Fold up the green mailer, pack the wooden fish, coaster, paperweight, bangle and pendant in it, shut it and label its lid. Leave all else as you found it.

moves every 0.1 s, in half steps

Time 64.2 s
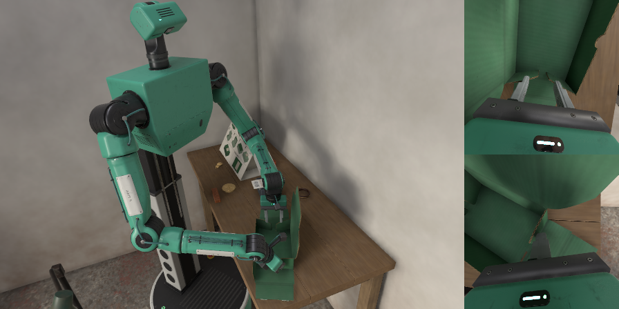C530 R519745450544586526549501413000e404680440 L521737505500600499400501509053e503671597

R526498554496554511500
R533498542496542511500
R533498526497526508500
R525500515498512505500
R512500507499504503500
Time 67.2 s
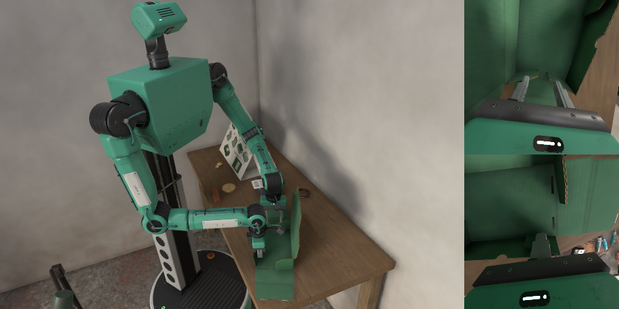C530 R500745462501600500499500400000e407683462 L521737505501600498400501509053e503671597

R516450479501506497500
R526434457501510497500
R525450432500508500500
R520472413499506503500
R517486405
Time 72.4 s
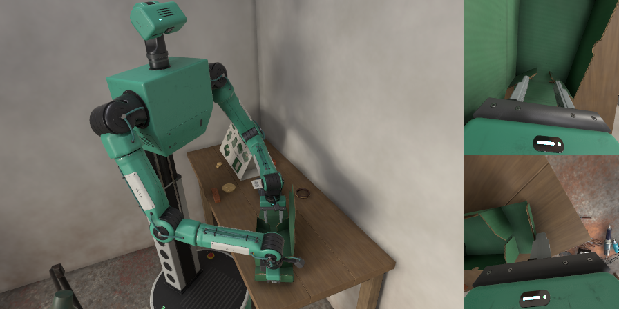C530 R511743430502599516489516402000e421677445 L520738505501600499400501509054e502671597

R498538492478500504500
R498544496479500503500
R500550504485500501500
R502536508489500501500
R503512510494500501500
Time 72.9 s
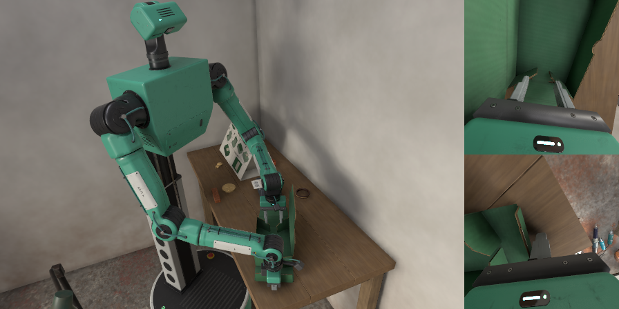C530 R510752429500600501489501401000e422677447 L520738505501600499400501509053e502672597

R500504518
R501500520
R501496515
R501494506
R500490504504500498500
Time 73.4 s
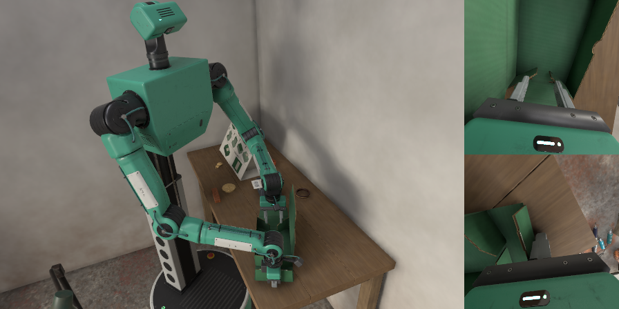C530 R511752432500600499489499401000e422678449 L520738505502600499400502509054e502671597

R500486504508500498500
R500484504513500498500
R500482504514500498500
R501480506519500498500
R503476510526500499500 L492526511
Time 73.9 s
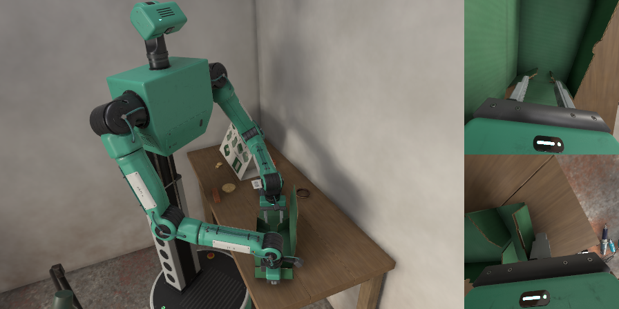C530 R511748433501599512489512401000e421678448 L521738505502600499400503509055e502671597

R502472514532500498500
R502472519534500497500
R503468530536500496500
R504464540536500496500
R506464548533500495500
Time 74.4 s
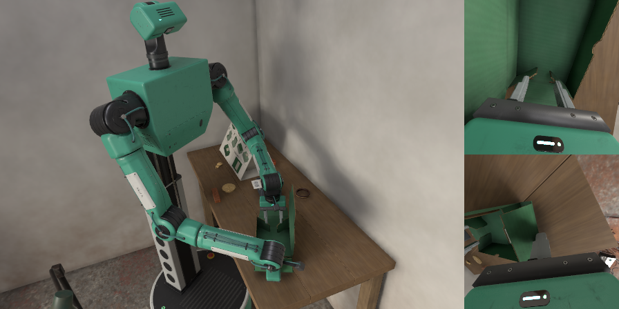C530 R512740439504590543490543410000e423677447 L520738505502600499400502509054e502671597

R505468551527500496500
R503482534517500498500
hold
R500500504
hold
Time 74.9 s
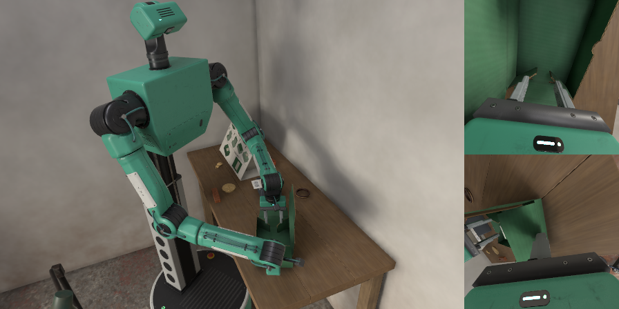C530 R512735446506584555491555417000e423677449 L520738505502600499400502509054e502672597

R500500504500500500540
R500500509500500500540
R502498519498500501534
R504500536494500501500
R505504547487500502500
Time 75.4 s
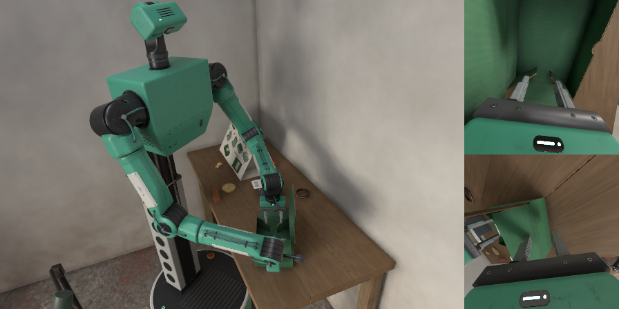C530 R513736450506585553491553416044e423678452 L520738505502600499400502509054e502671597

R505508538477500502500
R502512523469500504500e493504528
R501516515464500504500
R500518509464500504500
R499522503462500505500
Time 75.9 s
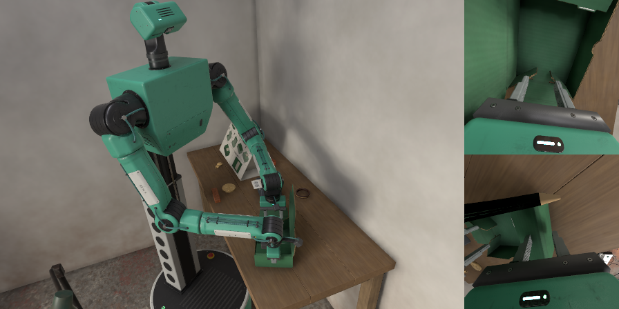C530 R513738456503596527490527404044e421679458 L520738505502600499400502509054e502671597

R499526498462502505500
R497528495464502504500
R499528489469500500500
R508524485478500477500
R520518486487500455500
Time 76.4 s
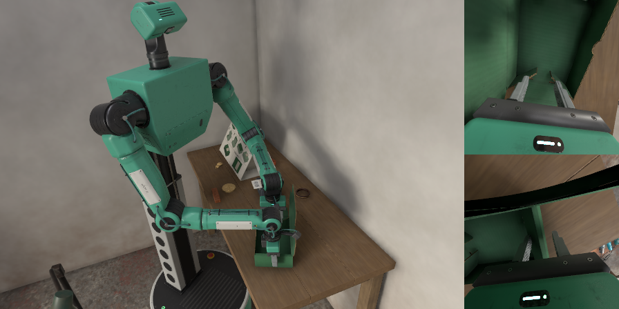C530 R515745455508600499489500401044e418680460 L520738505502600498400502509054e502671597

R524512486492500446500
R526508485493500444500 L493524512
R525506488493500444500 L493516512
R523506489492500446500 L493510512
R514508491494502465500 L494504510
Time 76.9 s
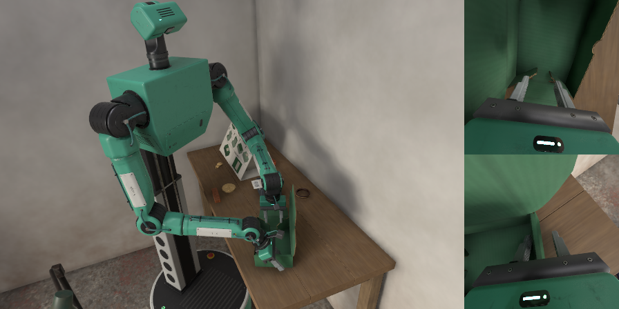C530 R522747452555583493490499401044e401683461 L520738506501600499400501509054e502671597

R503510492 L495500509
L495500507
R498502496
hold
hold
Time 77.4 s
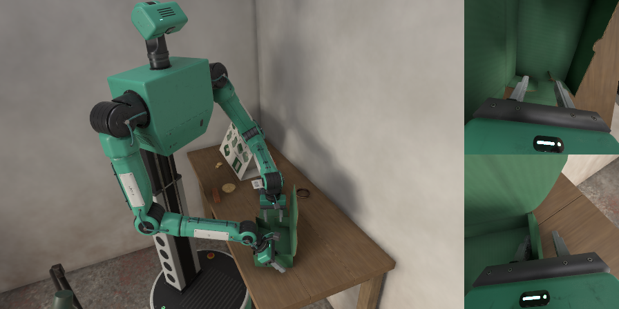C530 R522749452559580492489499401044e399684461 L520737506500600500400500509055e503671597

R496500495499498498469
R495502494
hold
R499504494
R500510496
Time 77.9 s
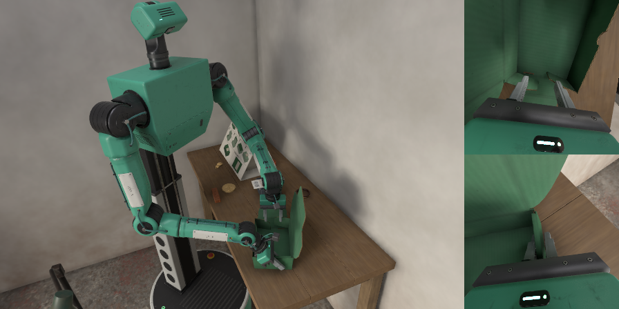C530 R522749451560580493490498401014e399683460 L520737507500600500400500509055e503671597

R498518496498500501500
R498522496496500500500
R498524496496502500500
R498524496496502500500
hold
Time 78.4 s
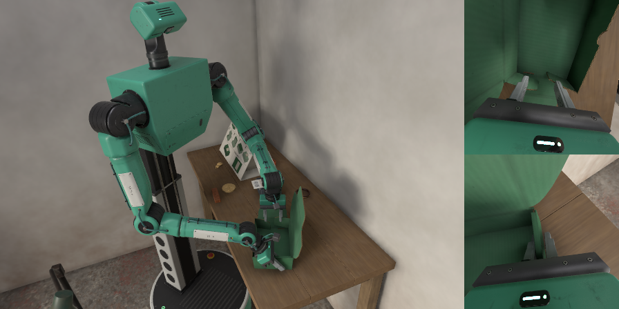C530 R522750451559580491490496401015e400683461 L520737507500600500400500509055e503671597

hold
R500528496498502496486
R500536496
hold
hold
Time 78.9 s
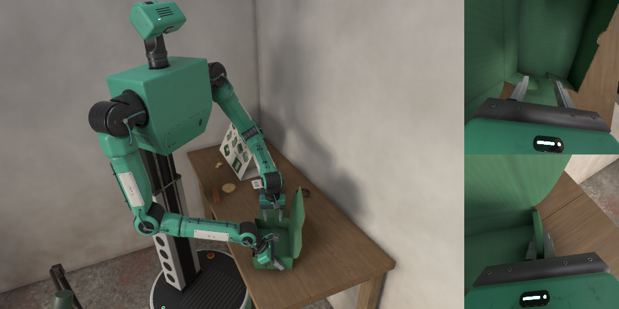C530 R522750452559581492491497400009e400683460 L520737507500600500400500509055e503671597

R500536491
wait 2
R500538491496502497514
R500540491
R500542491
R501540493497502495489
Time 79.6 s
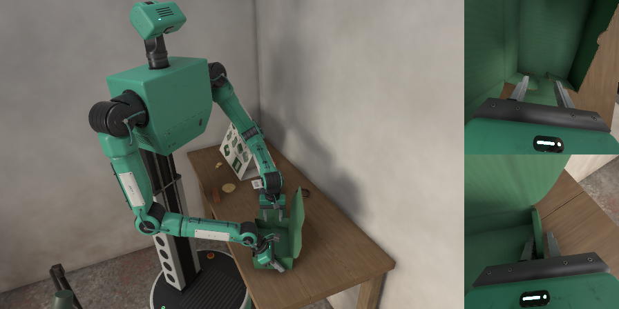C530 R521751451557582491490496401020e401683461 L520737507500600500400501509055e503671597

hold
hold
hold
hold
R504530494 L503480507496486500460
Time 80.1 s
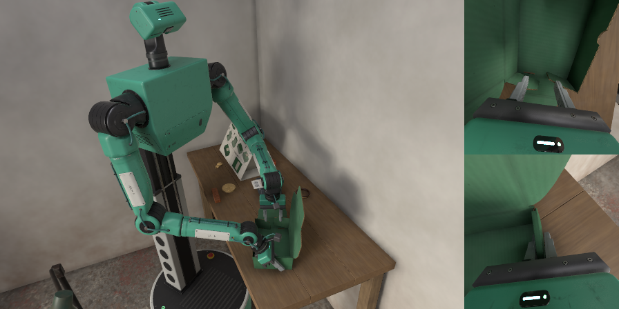C530 R521751451556582491490496401013e401683461 L520736507501600499400501508055e503671597

R504524494 L508460516488472499460
R504522494 L516472524480462496460
L519494526476454496476
L522504527475450494500
L521508525477452493500
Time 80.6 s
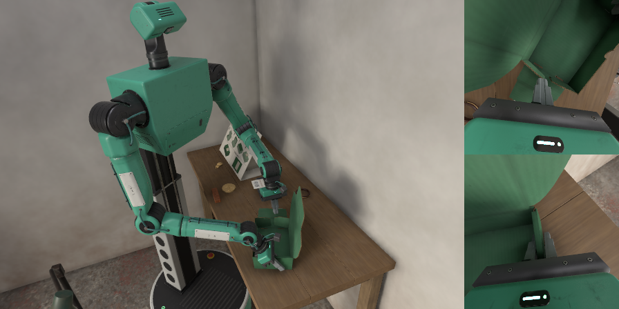C530 R521751451557582491490496401013e401683461 L524732513507598482404502472000e494669611

L518518520476452492500
L515530513474452488500
L512544506473454484500
L506552495476456483500
L497538470484464485500
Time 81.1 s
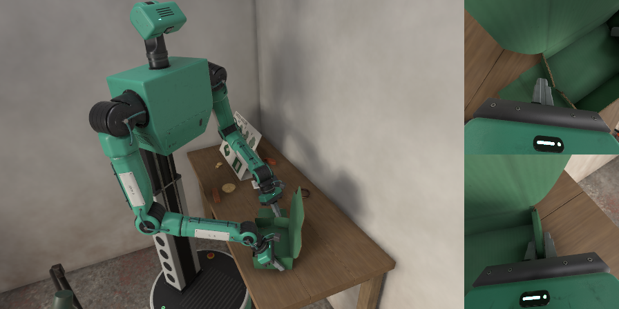C530 R521751451557582491490496401013e401683461 L527743516532589467428500430000e472672616

L491518449491470491500
L493506439498468496500
L498502436503466501500
L512500441504464505500
R502524495 L524500448503466507500
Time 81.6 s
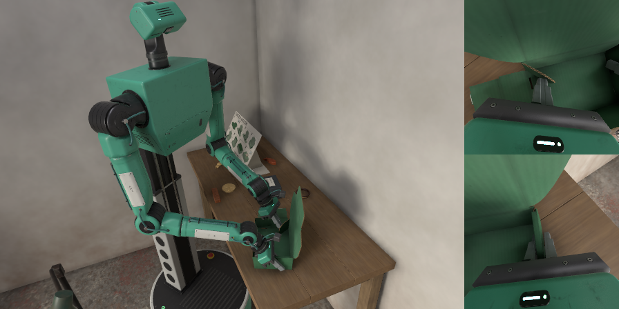C530 R521751451557582491490496401013e401683461 L528744501541589479454500411000e457681593

L528500462503474507500
L527500474503484507500
L518500487503492505500
L504494498
L482470518503500505500
